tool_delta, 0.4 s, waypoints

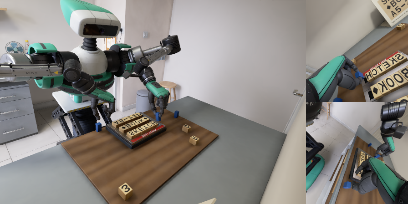R -163 352 607, 1 100 -2, 81 0 59, 15, tips 15 25 124, 15 68 126, 6 43 74, -10 40 66, -21 39 59. L 57 339 645, 14 98 -13, -71 20 67, 5, tips 15 -33 124, 16 -61 125, 7 -45 62, -10 -42 56, -22 -42 51. Base. Camera 429, 4 41 91, 99 -10 0

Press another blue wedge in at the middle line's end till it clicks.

R501478511500503477501t500500500i501501500m500501500r500500500l500500500 L500500500500500500495t502483494i502516494m500500500r500500500l500500500 B500500500
